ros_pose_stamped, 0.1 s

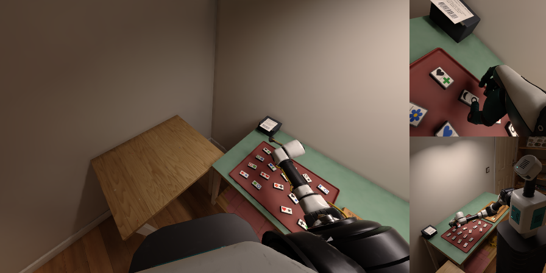R 412 -567 43, 0 0 -100, 59 -80 0, 20, tips 17 22 107, 17 71 108, 6 44 74, -10 40 66, -22 39 59. Base. Camera 68 -22 744, 65 -14 -75, -21 -98 0
pose: {position: {x: 0.4125, y: -0.5672, z: 0.0431}, orientation: {x: -0.950, y: -0.313, z: 0.002, w: 0.001}}
gripper: {position: 0.0204}
thumb: {thumb_x: 0.0170, thumb_y: 0.0222, thumb_z: 0.1067}
index: {index_x: 0.0170, index_y: 0.0715, index_z: 0.1080}
middle: {middle_x: 0.0062, middle_y: 0.0436, middle_z: 0.0737}
ring: {ring_x: -0.0098, ring_y: 0.0403, ring_z: 0.0658}
little: {little_x: -0.0217, little_y: 0.0394, little_z: 0.0592}
base: {forward: 0.0000, left: 0.0000, turn_left: 0.000}

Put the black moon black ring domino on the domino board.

pose: {position: {x: 0.4132, y: -0.5667, z: 0.0431}, orientation: {x: -0.950, y: -0.313, z: 0.001, w: 0.001}}
gripper: {position: 0.0200}
index: {index_x: 0.0172, index_y: 0.0706, index_z: 0.1079}
middle: {middle_x: 0.0063, middle_y: 0.0436, middle_z: 0.0735}
ring: {ring_x: -0.0099, ring_y: 0.0403, ring_z: 0.0656}
little: {little_x: -0.0215, little_y: 0.0394, little_z: 0.0593}
base: {forward: -0.0003, left: -0.0001, turn_left: 0.000}
